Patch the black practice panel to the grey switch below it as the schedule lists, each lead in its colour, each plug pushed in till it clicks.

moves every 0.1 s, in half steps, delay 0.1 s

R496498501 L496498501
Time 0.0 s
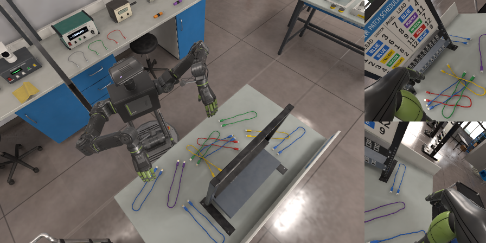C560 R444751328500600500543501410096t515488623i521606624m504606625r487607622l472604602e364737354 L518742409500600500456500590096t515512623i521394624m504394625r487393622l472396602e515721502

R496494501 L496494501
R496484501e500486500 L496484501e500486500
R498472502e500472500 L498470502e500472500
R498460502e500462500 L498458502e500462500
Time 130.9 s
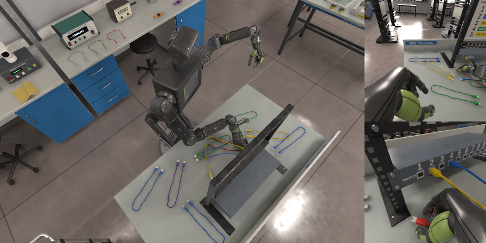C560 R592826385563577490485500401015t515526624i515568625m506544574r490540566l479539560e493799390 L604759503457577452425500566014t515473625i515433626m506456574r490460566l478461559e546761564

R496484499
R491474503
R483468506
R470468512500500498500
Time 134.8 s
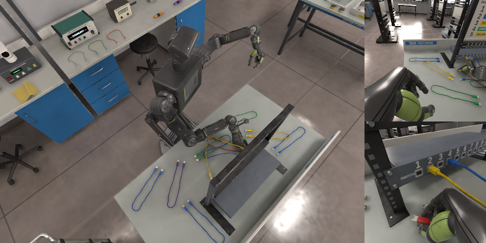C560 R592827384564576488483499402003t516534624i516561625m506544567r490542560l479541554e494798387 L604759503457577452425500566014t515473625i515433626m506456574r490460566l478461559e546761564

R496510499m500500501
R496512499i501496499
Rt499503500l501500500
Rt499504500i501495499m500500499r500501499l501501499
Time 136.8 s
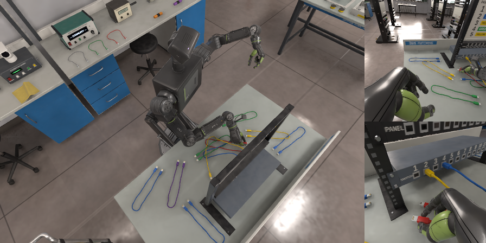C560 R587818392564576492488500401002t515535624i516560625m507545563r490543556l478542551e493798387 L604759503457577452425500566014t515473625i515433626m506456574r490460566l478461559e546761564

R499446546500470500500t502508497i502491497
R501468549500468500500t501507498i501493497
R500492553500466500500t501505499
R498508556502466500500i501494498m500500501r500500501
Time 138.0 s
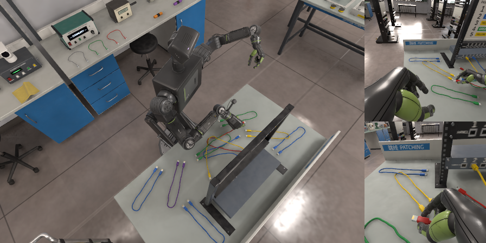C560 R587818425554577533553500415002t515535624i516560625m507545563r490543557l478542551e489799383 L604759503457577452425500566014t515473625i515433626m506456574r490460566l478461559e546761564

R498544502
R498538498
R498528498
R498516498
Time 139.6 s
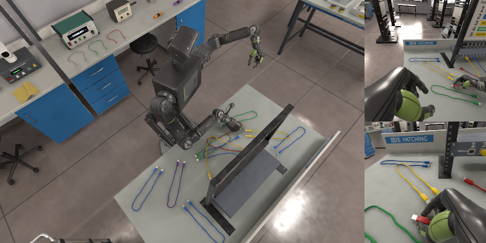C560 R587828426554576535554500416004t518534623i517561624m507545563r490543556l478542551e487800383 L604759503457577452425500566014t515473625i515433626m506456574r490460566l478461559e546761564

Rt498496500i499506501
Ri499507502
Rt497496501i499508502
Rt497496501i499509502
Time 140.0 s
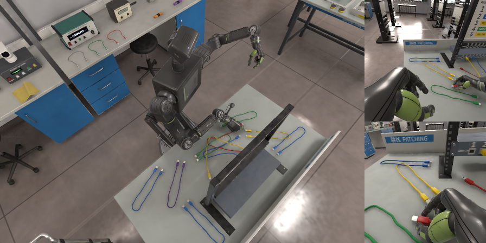C560 R587828426554576535554500416007t518532623i517562624m507545563r490543556l478542551e487800383 L604759503457577452425500566014t515473625i515433626m506456574r490460566l478461559e546761564

Ri498509502
Rt497496501i498509502
hold
Ri498509502
R497500495500500502500t497497501
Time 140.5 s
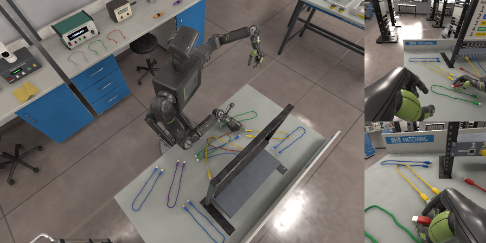C560 R587828426555576535554500416010t517530624i516565625m507545563r490543556l478542551e487800383 L604759503457577452425500566014t515473625i515433626m506456574r490460566l478461559e546761564

R497488495
R491462491e506494489
R482434485t501500500i500497500m500499502r500499502l500499501e505492479
R469420479t501500500i501495499m500499505r500497503l501497503e500492474
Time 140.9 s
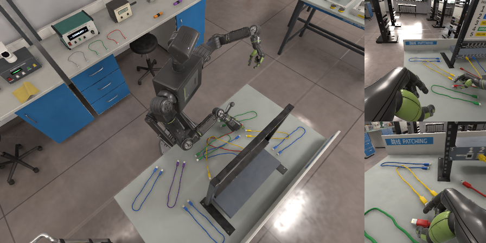C560 R585820424554577535554500416016t515527624i515572626m507545564r490542556l478542551e487799381 L604759503457576452425500566014t515473625i515433626m506456574r490460566l478461559e546761564

R463418476i501495499m500498507r500498506l500499504e498492475
R468436481t500499500i500497499m500499507r500499504l500499503e499492482
R480460487r500500503l501499506e500496488
R489480492r500500502
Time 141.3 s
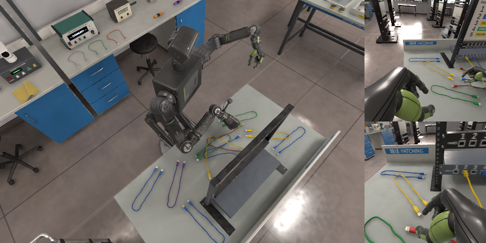C560 R579807420554577535554500416013t515527624i515567625m507543572r490540562l478540556e486798376 L604759503457577452425500566014t515473625i515433626m506456574r490460566l478461559e546761564

Rm500500502r500500502
Rr500500502
Rr500500502
Rm499501501r500500502
Rr500500502 B498506500
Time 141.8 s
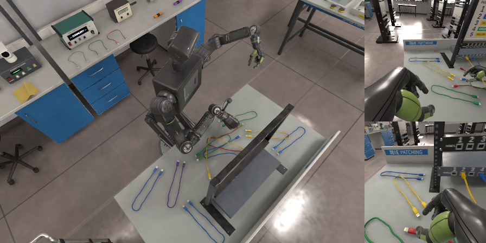C560 R579806420554577535554500416014t515527624i515567625m507543573r490540565l479539559e486798376 L604759503457577452425500566014t515473625i515433626m506456574r490460566l478461559e546761564

B494515500
B490526500
B487535500
B484543500
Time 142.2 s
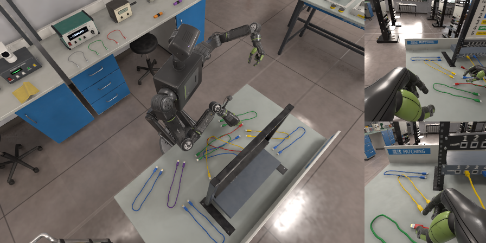C560 R580806430554577535554500416014t515527624i515567625m506544574r490540566l479539559e488798386 L606759513458577452425500566014t515473625i515433626m506456574r490460566l478461559e548761574

B482549500
B481552500
B480552500
B481551500
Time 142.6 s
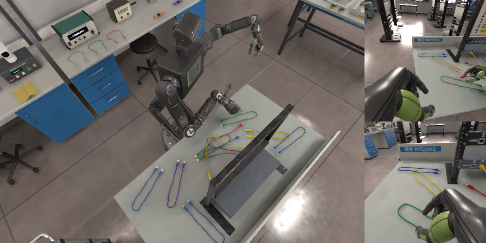C560 R585806454554577535554500416014t515527624i515567625m506544574r490540566l479539559e493798409 L611759537457576452425500566014t515473625i515433626m506456574r490460566l478461559e552761597

B482547500
B485541500
B488532500
B491523500
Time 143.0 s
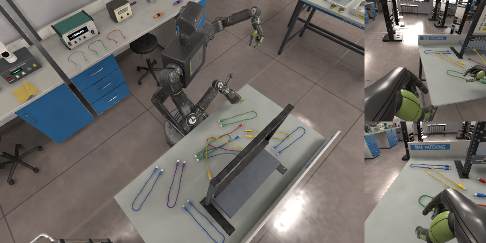C560 R589806473554577534554499416014t515527624i515567625m506544574r490540566l479539559e496798428 L614759556457576451425500566014t515473625i515433626m506456574r490460566l478461559e556761616

B495512500
hold
hold
hold
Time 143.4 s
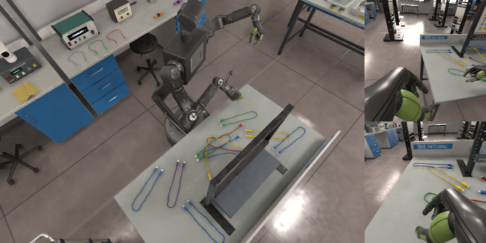C560 R589806475554577535554500416014t515527624i515567625m506544574r490540566l479539559e496798431 L614759558458577452425500566014t515473625i515433626m506456574r490460566l478461559e557761619

hold
hold
hold
hold
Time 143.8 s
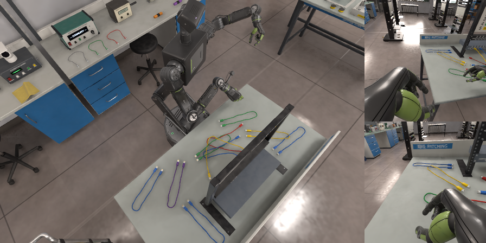C560 R589806476554577534554500416014t515527624i515567625m506544574r490540566l479539559e497798431 L615759559457576452425500566014t515473625i515433626m506456574r490460566l478461559e557761619

hold
R494498485
R490498470
R486500445500498500500 L498498500
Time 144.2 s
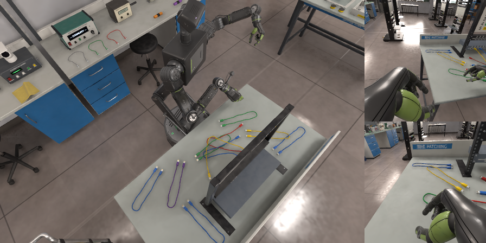C560 R588806473554577535554500416014t515527624i515567625m506544574r490540566l479539559e495798429 L615759558457577452425500566014t515473625i515433626m506456574r490460566l478461559e557761619

R480502420500496500500e457484437
R476502405502496500500e447476425
R473500401502496500500e440470426
R473500401e437464432
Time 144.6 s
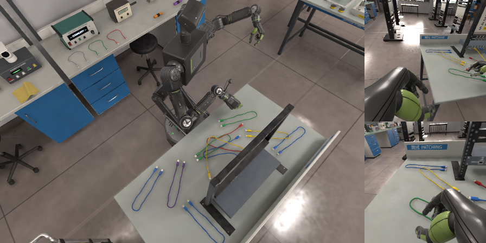C560 R584807454553577537556501417014t515527624i515567625m506544574r490540566l479539559e484793414 L615759558457577452425500566014t515473625i515433626m506456574r490460566l478461559e557761619

R473502401500498500500e437460436
R475502401500496500500e436456440
R475502401e437452446
R474506405500498498500e440450455
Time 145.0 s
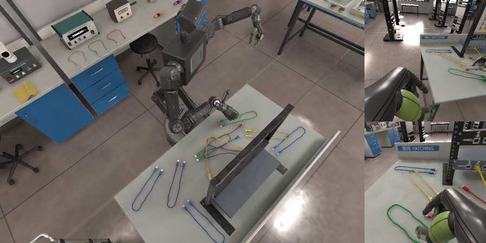C560 R578807433552577538558501419014t515527624i515567625m506544574r490540566l479539559e470783402 L615759558457577452425500566014t515473625i515433626m506456574r490460566l478461559e557761619

R475512409500498500500
R476518417500498500500
R479522426500498500500
R480522432500498500500
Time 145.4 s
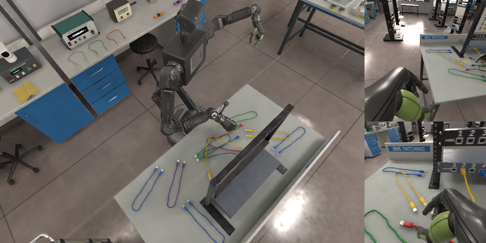C560 R574811415551577539560501420014t515527624i515567625m506544574r490540566l479539559e460775395 L615759558457577452425500566014t515473625i515433626m506456574r490460566l478461559e557761619

R482518433
R483524441500498500500
R485532453
R489530468
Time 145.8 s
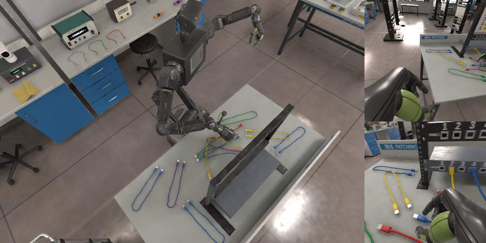C560 R570817403551576540561501421014t515527624i515567625m506544574r490540566l479539559e455770393 L615759558457577452425500566014t515473625i515433626m506456574r490460566l478461559e557761619

R493522481
R495512491
hold
hold
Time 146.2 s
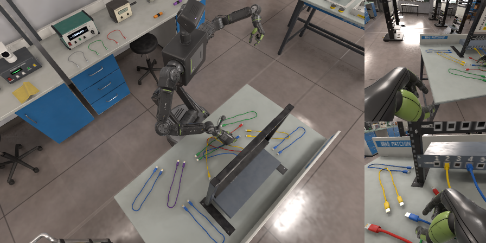C560 R570820400551577539561501421014t515527624i515567625m506544574r490540566l479539559e455770393 L615759558457577452425500566014t515473625i515433626m506456574r490460566l478461559e557761619

hold
hold
R510504503500502500500
R521510505500506500500
R533516509498510498500
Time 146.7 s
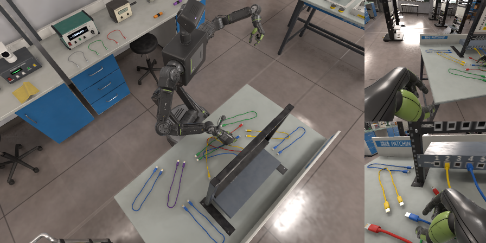C560 R571821400551577539560501420014t515527624i515567625m506544574r490540566l479539559e457773395 L615759558457577452425500566014t515473625i515433626m506456574r490460566l478461559e557761619

R537520510498512498500e537538522
R527524508500510500500
R512522502
R500518500
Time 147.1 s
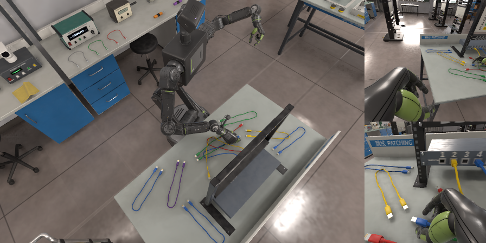C560 R578826402554577535554500416014t515527624i515567625m506544574r490540566l479539559e463779398 L615759558457577452425500566014t515473625i515433626m506456574r490460566l478461559e557761619

R498512500
hold
hold
Rt498499500
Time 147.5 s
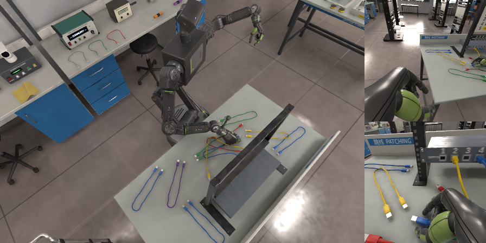C560 R578827402555576535554500416014t516527624i515567625m506544574r490540566l479539559e463780399 L615759559457577452425500566014t515473625i515433626m506456574r490460566l478461559e557761619

hold
Ri499500500
R494502499t497499500
R492498497t498504500i500496500
R494496497
Rt499505500i500495500
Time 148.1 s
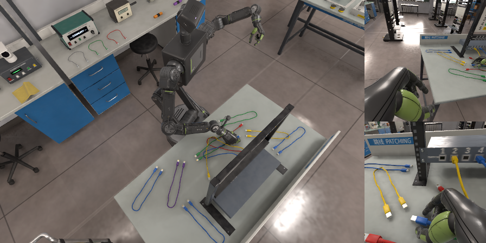C560 R578827402554577535554500416012t516528624i515566625m506544574r490540566l479539559e462779398 L615759559457577452425500566014t515473625i515433626m506456574r490460566l478461559e557761619

Rt499504500i500495500
Rt500504500i500495500
Rt500504500i500495500
Rt500504500i500495500
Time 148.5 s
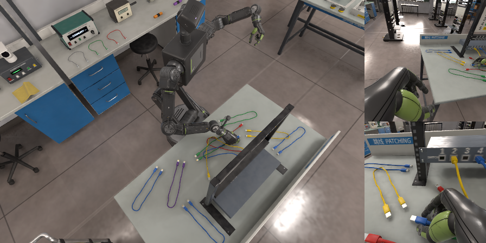C560 R577827402554577535554500416004t515532624i516560626m506544574r490540566l479539559e462779398 L615759558457577452425500566014t515473625i515433626m506456574r490460566l478461559e557761619

Rt500503499i500497499
Rt501508498i502491498m500500498r500500498l500501498
Rt501510497i502490497m500500497r500500497l500500497
R498500500
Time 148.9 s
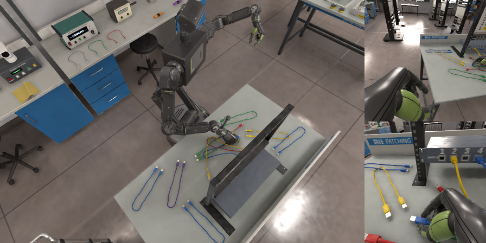C560 R577827401554577535554500416003t515533625i516558626m506544573r490540565l479539558e462779398 L615759558457577452425500566014t515473625i515433626m506456574r490460566l478461559e557761619

R498502500m500500497r500500497l501500497
R498506500m501500497r500500497
R498510500l501501498
R498512500m500500497r500500497l500501498
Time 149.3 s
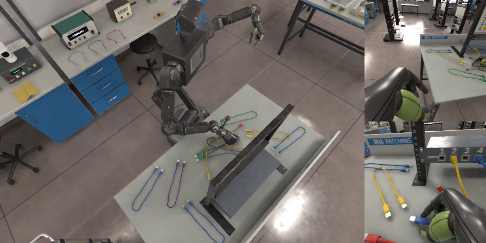C560 R577827401554576535554500416002t516534624i516558626m506544569r490540561l479539555e462779399 L615759558457577452425500566014t515473625i515433626m506456574r490460566l478461559e557761619

R498512500
Rm500500497r500501498l500501498
hold
hold
R498506500t500513496i502487495m500500499r499501499
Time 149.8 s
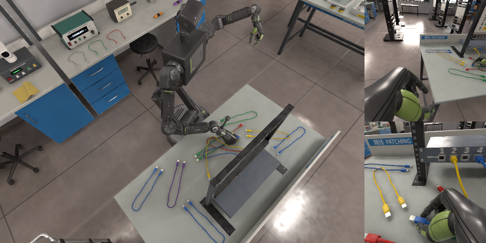C560 R577827401555576535554500416002t517534624i516558626m507544566r491541559l479541552e462779399 L615759559457577452425500566014t515473625i515433626m506456574r490460566l478461559e557761619

R498502500t500518494i502482493m500501498l500501499
R500500500t500519494r499501498
Ri503482493m500501498
Rr500501498l500500499
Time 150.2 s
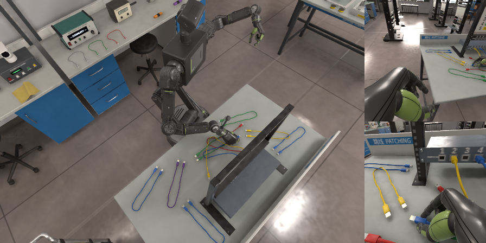C560 R578827401554577535554500416002t516534625i516558626m507545564r490542557l479542552e462779399 L615759558457577452425500566014t515473625i515433626m506456574r490460566l478461559e557761619

hold
hold
R498486500
R498472500
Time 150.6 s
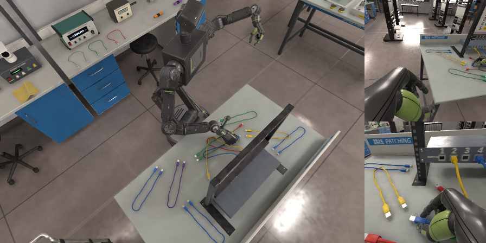C560 R577826402554577535554500416002t515535625i517558626m507545563r490542556l478542551e462779398 L615759558457577452425500566014t515473625i515433626m506456574r490460566l478461559e557761619

R498476498
R498490500
hold
hold
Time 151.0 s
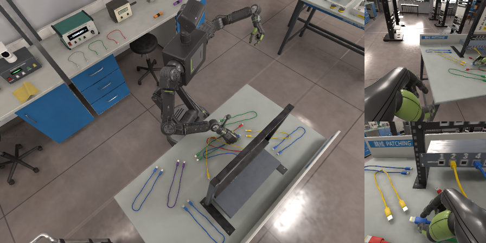C560 R577823401554577535554500416002t514535625i517558626m507545563r490542556l478542551e462778398 L615759558457577452425500566014t515473625i515433626m506456574r490460566l478461559e557761619

R498490500
R496478499
R486458498500504500500
R476442498500508500500
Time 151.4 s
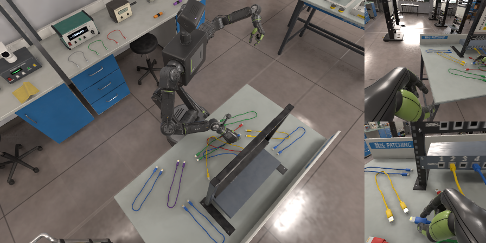C560 R577819401555577534553500415002t514535625i517558626m507545563r490542556l478542551e461776396 L615759558457577452425500566014t515473625i515433626m506456574r490460566l478461559e557761619

R462442494500514500500e470476487
R453452493500522500500e465480491
R447460488500530498500e464488499
R446464486500534498500e467494503
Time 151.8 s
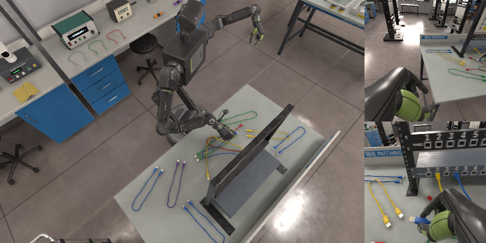C560 R567808400559576525539500408002t514535624i517558626m507545563r490542556l478542551e454772395 L615759558457576452425500566014t515473625i515433626m506456574r490460566l478461559e557761619

R444460485500536500500e473492502
R446456486500536500500e482490499
R448452484500538500500
R448452484500538500500
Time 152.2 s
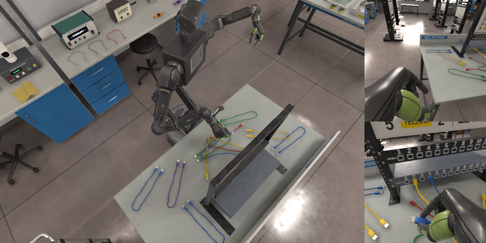C560 R556799396564576508513500401002t514535624i517558626m507545563r490542556l478542551e449770395 L615759558457577452425500566014t515473625i515433626m506456574r490460566l478461559e557761619

R450454480500536502500
R456458473500536502500
R467462463500538500500
R479466454500538500500t503517494i502483493r500501500
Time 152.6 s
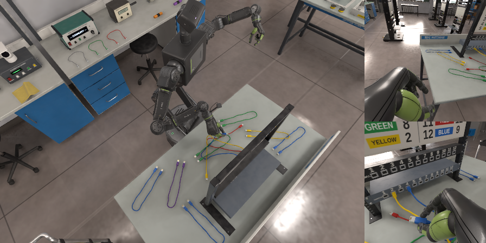C560 R547790390564576491485500401002t514535624i517558626m507545563r490542556l478542551e449770395 L615759558457577452425500566014t515473625i515433626m506456574r490460566l478461559e557761619

R483468449500538500500e533504495
R486470447500536502500
R486470445500536502500
R486470445500536500500t503519494i502482493
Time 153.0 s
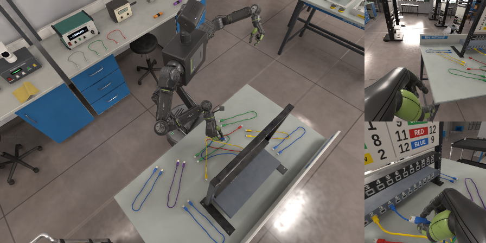C560 R543783378559577474459500409002t514534625i517558626m507545563r490543556l478542551e456771394 L615759558457577452425500566014t515473625i515433626m506456574r490460566l478461559e557761619

R486468445500538500500
R488468448500536500500e533454471
R491472450498532500500e520398446
R490474446498532500500t502517494i502483493e514386449
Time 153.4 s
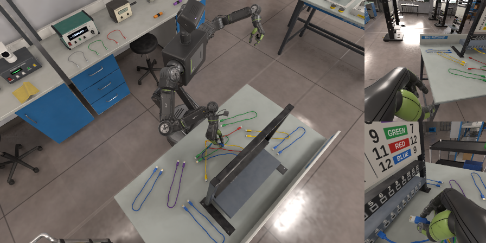C560 R541777366550576459437500423002t515535625i517558626m507545563r490543556l478542551e463761387 L615759558457577452425500566014t515473625i515433626m506456574r490460566l478461559e557761619

R498484447500526500500t502516495i502484494e518428472
R514496449502516500500t502515495e524472489
R527510454i501485494e528502500
R537514455500502500500e532510503
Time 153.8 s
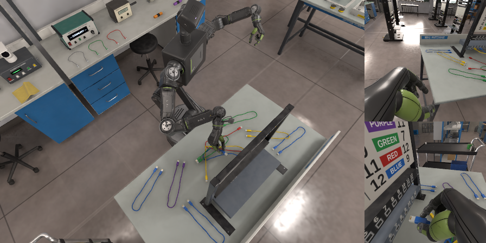C560 R544776355544577453427500432002t514535625i517558626m507545563r490543556l478542551e468753384 L615759558457577452425500566014t515473625i515433626m506456574r490460566l478461559e557761619

R539516457i501485495
R537516459
R527512468t502516494i503484494
R517508480t502515495i503484494
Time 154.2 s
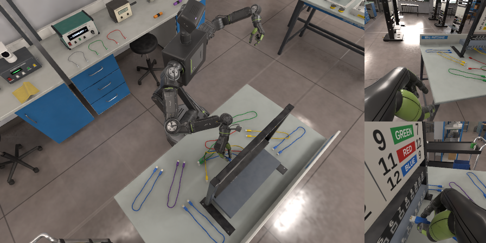C560 R551780346543577453426500433002t514535625i516558626m507545563r490543556l478542551e474754385 L615759558457577452425500566014t515473625i515433626m506456574r490460566l478461559e557761619

R507502491t501513496i502486495
Rt501514496i502485495
Rt501515495
hold
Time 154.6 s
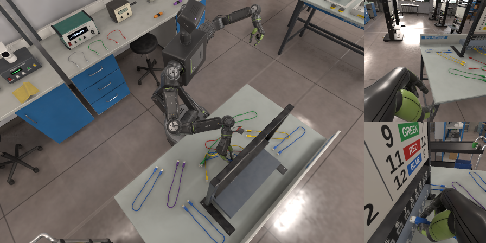C560 R553781345544576453426500432002t514534625i516558626m507545563r490543556l478542551e475755385 L615759558457577452425500566014t515473625i515433626m506456574r490460566l478461559e557761619

Rt502514496i503486495
Rt502513496i503487495
Rt501512496i502487495
Ri501488496
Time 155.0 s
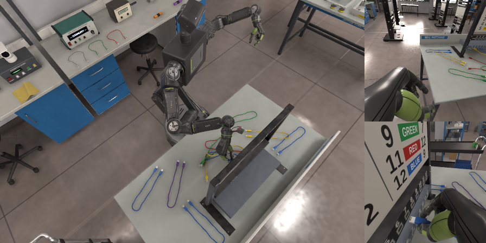C560 R553781345544576453426500432002t514534625i517558626m507545563r490543556l478542551e475755385 L615759558457577452425500566014t515473625i515433626m506456574r490460566l478461559e557761619

Rt502514496i501487495
Rt503517495i503484494
Ri503483493
hold
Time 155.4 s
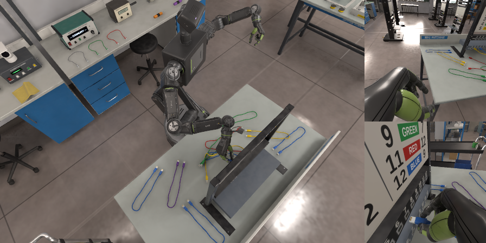C560 R553781345544576453426500432002t513535625i518558626m507545563r490543556l478542551e475755385 L615759558457577452425500566014t515473625i515433626m506456574r490460566l478461559e557761619

Ri501484494
hold
hold
hold
